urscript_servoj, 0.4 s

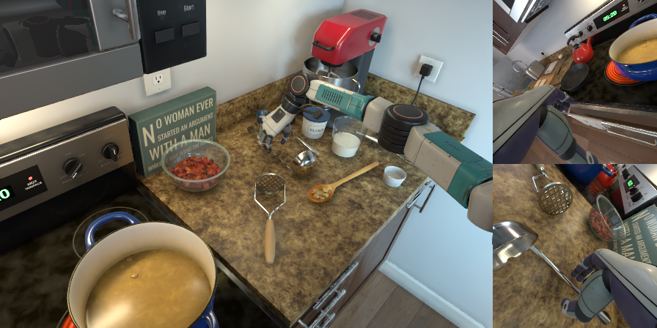R joints 73 78 -71 34 112 -73 -84, 394 -754 38, -9 -24 -97, 84 50 -21, 42, tips 15 19 122, 21 76 123, 4 77 123, -12 77 120, -27 79 107. L joints 92 48 -64 120 67 -98 64, 499 147 235, 0 0 -100, -100 0 0, 93, tips 15 10 122, 21 -103 119, 4 -105 123, -13 -106 119, -28 -102 98. Torso joints 422. Camera 529 175 713, -4 -77 -63, -100 0 6
servoj([1.2693, 1.3691, -1.2467, 0.5918, 1.9613, -1.2744, -1.4711]) # right
rq_move(139) # right
set_thumb([0.015, 0.019, 0.122]) # right
set_index([0.021, 0.076, 0.123]) # right
set_middle([0.004, 0.077, 0.123]) # right
set_ring([-0.012, 0.077, 0.120]) # right
set_little([-0.027, 0.079, 0.107]) # right
servoj([1.5987, 0.8416, -1.1160, 2.0933, 1.1635, -1.7174, 1.1228]) # left
rq_move(0) # left
set_thumb([0.015, 0.010, 0.122]) # left
set_index([0.021, -0.103, 0.119]) # left
set_middle([0.004, -0.105, 0.123]) # left
set_ring([-0.013, -0.106, 0.119]) # left
set_little([-0.028, -0.102, 0.098]) # left
set_torso([0.422])

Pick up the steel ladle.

servoj([1.2248, 1.3607, -1.2441, 0.5836, 1.9930, -1.2449, -1.4888]) # right
set_thumb([0.014, 0.018, 0.122]) # right
set_ring([-0.012, 0.076, 0.120]) # right
